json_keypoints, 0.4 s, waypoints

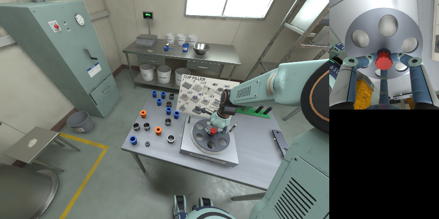R 401 -39 149, 0 0 -100, 47 -88 0, 34, tips 0 -25 146, 21 12 146, -22 12 146. Base. Camera 52 216 706, 66 5 -75, 7 -100 0
{"arm": {"points": [400.8, -38.5, 268.8, 388.1, -14.8, 148.8, 413.3, -62.4, 148.8], "thumb": [0.0, -25.1, 145.8], "index": [21.1, 12.0, 145.7], "middle": [-22.3, 12.2, 146.0]}, "base": [0.0, 0.0, 0.000]}

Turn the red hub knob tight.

{"arm": {"points": [400.7, -38.7, 270.6, 408.4, -20.7, 150.6, 392.7, -56.8, 150.6], "thumb": [0.0, -15.7, 142.0], "index": [9.0, 7.6, 140.8], "middle": [-10.1, 4.5, 140.3]}, "base": [0.0, 0.1, 0.000]}
